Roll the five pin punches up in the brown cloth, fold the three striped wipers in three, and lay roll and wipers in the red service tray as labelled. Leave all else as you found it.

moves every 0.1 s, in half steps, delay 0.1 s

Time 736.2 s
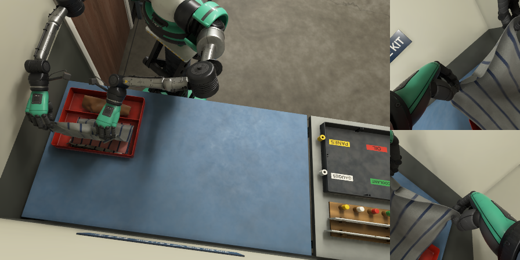C569 R377750345501593464502464407000t514545621i521554625m504556624r488551622l472553609e385715468 L428756339488593466529536588000t516455622i520443625m504443624r487448622l472446609e520688363

R505500523506500500500 L505498523508500496500
R505500523506500500500 L503500522
R505504523506500500500 L503504520505500498500
R503508520506500500500 L503510520505500498500
R502514518504500499500 L504516518505500498500
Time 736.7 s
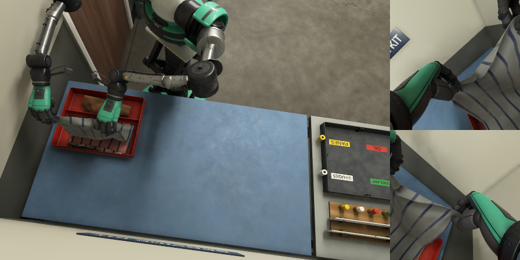C569 R378751351501595469502469405000t514545621i521554625m504556624r488551622l472553609e383714472 L429756344490595470530531590000t516455622i520443625m504443624r487448622l472446609e520688363

R503518516504500499500 L502520518504500499500
R503520516504500499500 L502520518504500499500
R504520518506500500500 L502520518505502498500
R502520518506500500500 L502520518505502498500e493498502
R504520518 L502518520e491502501
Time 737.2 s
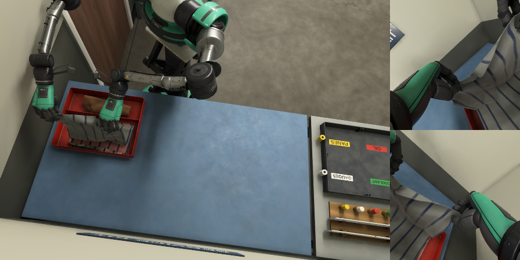C569 R379756355501596473502473404000t514545621i521554625m504556624r488551622l472553609e381715475 L429762349491596474531527591000t516455622i520443625m504443625r487448622l472446609e519690363

R504518518503500499500 L502516518503500499500e491502501
R502518520503500499500 L504518518
R502516518 L504518518503500499500
R504518518502498501500 L504518518
R502516518502500501500 L502516518502500501500
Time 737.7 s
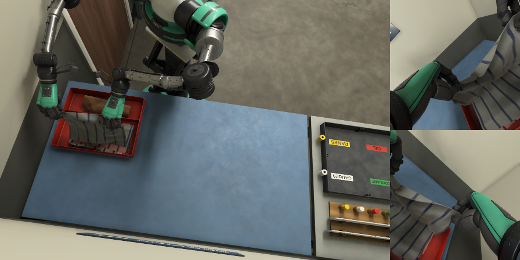C569 R379760360501597475502475403000t514545621i521554625m504556624r488551622l472553609e379716479 L430766354492597477531525592000t516455622i520443625m504443625r487448622l472446609e517691363

R504516518503500499500 L502516518503500499500
R502516518503500499500 L502516518
R502518518 L502516518503500499500
R502518518502500501500e495496513 L502518520
R504518518 L502518518
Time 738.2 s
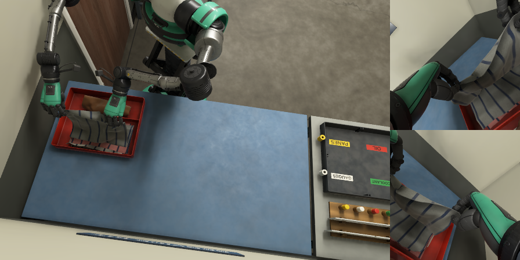C569 R380765365501597477502477403000t514545621i521554625m504556624r488551622l472553609e378717483 L431771359493597478531523592000t516455622i520443625m504443625r487448622l472446609e514693363

R502514518502500501500 L504518518
R504518518 L504518518502500501500
R502516518502500501500 L502516518
R502518518 L500516517503500499500
R503516516503500499500 L500516517
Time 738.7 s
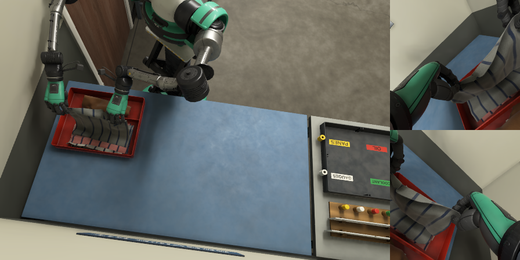C569 R381770369501598478502478402000t514545621i521554625m504556624r488551622l472553609e377717487 L431775363493598479531522592000t516455622i520443625m504443625r487448622l472446609e512695363

R502512513 L502512511
R501506509 L502508507
hold
L501500503
hold
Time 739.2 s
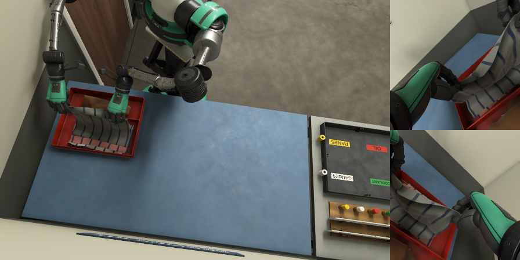C569 R381772372501598479502479402000t514545621i521554625m504556624r488551622l472553609e376718489 L432778366493598480531521593000t516455622i520443625m504443625r487448622l472446609e510697363

hold
R500500500
hold
hold
L500500500
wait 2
R501500503 L501502503
R502504507 L502506507e492496504
R502508513 L500512511
R501510515502500501500 L500514513
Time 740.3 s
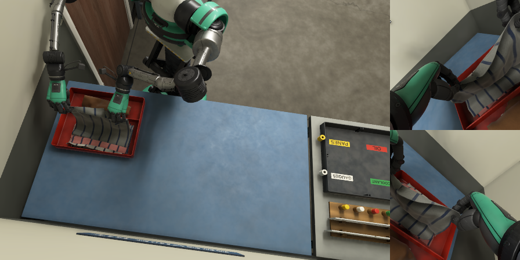C569 R381773372501598479502479402000t514545621i521554625m504556624r488551622l472553609e376719490 L432779367493598480531521593000t516455622i520443625m504443625r487448622l472446609e509696363

R501506515 L500512513
R503510516 L502514513
R504510518501500503500 L504516514
R502510518 L502514513
R505510517502500501500e499494515 L500514513
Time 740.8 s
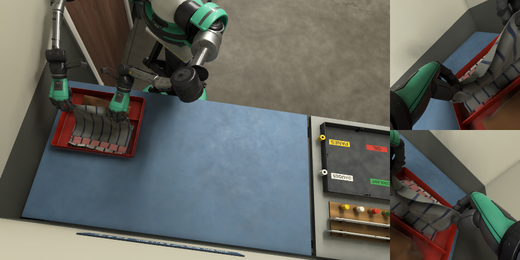C569 R381775376500598480502480402000t514545621i521554625m504556624r488551622l472553609e375720493 L432782370493598480531521593000t516455622i520443625m504443625r487448622l472446609e507698364

R502512518 L502514513
R502510520 L502514513
R505514523503500499500 L503516516
R503508520 L501514515
R503508520 L501514515498500499500
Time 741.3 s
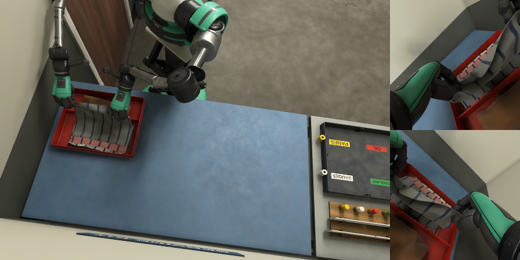C569 R382778381500598481502481402000t514545621i521554625m504556624r488551622l472553609e375719497 L432786373493598480531521593000t516455622i520443625m504443625r487448622l472446609e504700364

R502510518502500501500 L502512513
R504512514 L502512511497500501500
R501510509 L502510507
R501510503 L501510503495500502500
R499512496 L499508497492500504500
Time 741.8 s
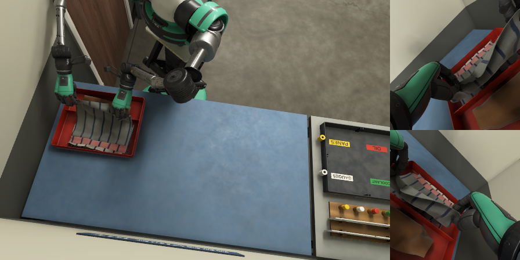C569 R383781385500598482502482402000t514545621i521554625m504556624r488551622l472553609e375720500 L433790376493597478531523592000t516455622i520443625m504443625r487448622l472446609e501704365

R500512489 L499508496490500503500
R499512485498500499500 L499506491489500502500
R498510482 L500506489488500504500
R498510480 L500506489490500505500
R498510480497500501500 L500506487490500505500
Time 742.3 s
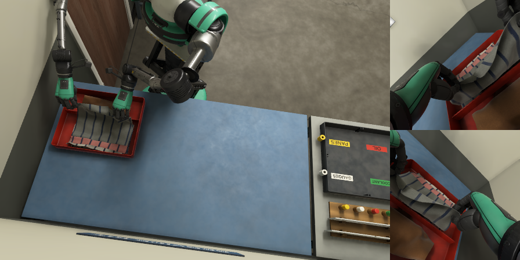C569 R382784383500598482502482402000t514545621i521554625m504556624r488551622l472553609e375722497 L432792374490595470530532590000t516455622i520443625m504443625r487448622l472446609e498705366

R498512482 L500506489488500504500
R497512484497500501500 L500504489488500504500e487504506
R497512484 L499506491488500504500e485502507
R499512485498500499500 L499506491488500504500e487510506
R499512485496500499500 L499506491488498504500e492520504
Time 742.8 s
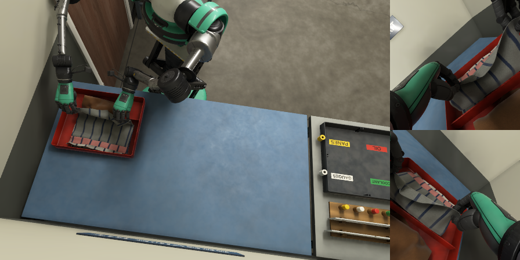C569 R382787378500598480503480402000t514545621i521554625m504556624r488551622l472553609e376724493 L432793371486591461529542586000t516455622i520443625m504443625r487448622l472446609e496707367

R498512487496500501500 L500504489488498504500e497524501
R498512487 L499504491488500504500e500524500
R498510489 L500506494489500502500e497520501
R499506491 L502502494492500504500
R499502496498500499500 L501500496495500502500
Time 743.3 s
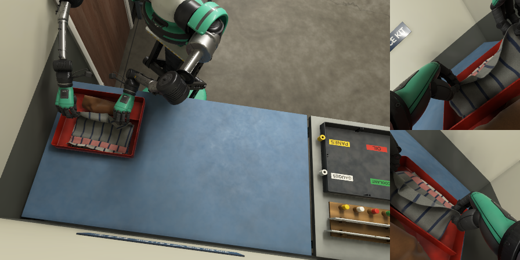C569 R382790374500598478503478402000t514545621i521554625m504556624r488551622l472553609e378726489 L432794368484586451527551581000t516455622i520443625m504443625r487448622l472446609e495712368

L501500498
hold
hold
hold
R501502498 L501500498
R499504496 L501502496
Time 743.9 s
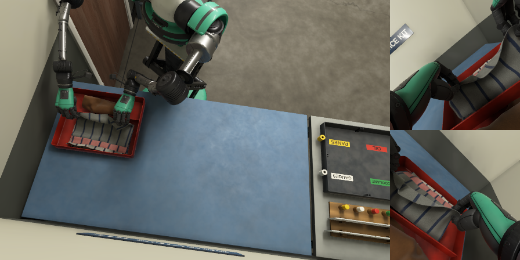C569 R381791374500597477502477403000t514545621i521554625m504556624r488551622l472553609e378726489 L432795368483585449527553580000t516455622i520443625m504443625r487448622l472446609e494713368

R501506492497500501500 L500504494497500501500
R500508489 L499506491495500502500e505516498
R500512489498500499500 L500506489493500502500e510520495
R500512487498500499500 L501508490493500502500e510524497
R500512487 L500506489493500502500e507520498
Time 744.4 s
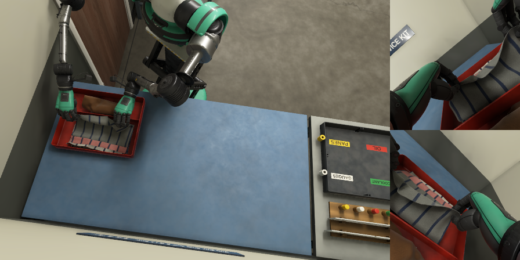C569 R381793371500597476503476403000t514545621i521554625m504556624r488551622l472553609e379728487 L431796366482583446526556578000t516455622i520444625m504443625r487448622l472446609e495716368

R498512489497500501500 L500508489493500502500e507520498
R498512487496500501500 L500508487495500502500t503478489e510520497
R498510487 L500510487495500502500e511520498
R498512487496500501500 L500510487495500502500e509520499
R498510487 L500508489495500502500e509518499
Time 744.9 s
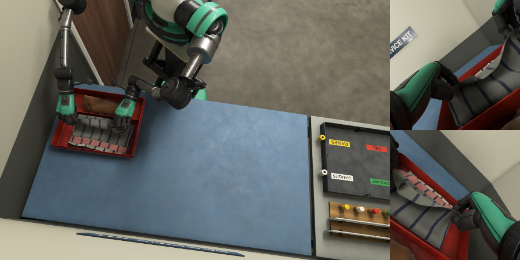C569 R381796368500596473503473404000t514545621i521554625m504556624r488551622l472553609e380730484 L431798362481579442525561575000t516455622i520444625m504443625r487448622l472446609e498721367

R500512487 L500508489e509518499
R498510487498500499500 L500508487496500501500e511518500
R498512487496500499500 L500510487e511518500
R496510486494500500500 L500512489497502501500e511520500
R498512487 L498510489e511518500
